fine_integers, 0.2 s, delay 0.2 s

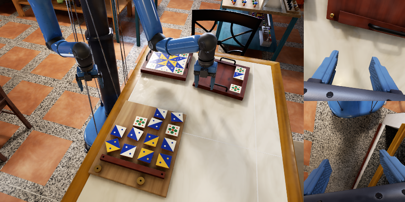R 312 -68 1022, 0 0 -100, 0 100 0, 94. L 499 466 1100, 11 10 -99, 54 83 14, 61. Base. Camera 1154 64 1793, -65 15 -74, 21 98 1
31154,-6849,102221,-7,31415,-11,9400,49912,46558,109992,8793,29276,1894,6112,0,0,0

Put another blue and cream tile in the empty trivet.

31168,-6836,102215,-8,31414,-2,9400,53102,37089,109924,8259,29061,1506,6113,-8,0,0
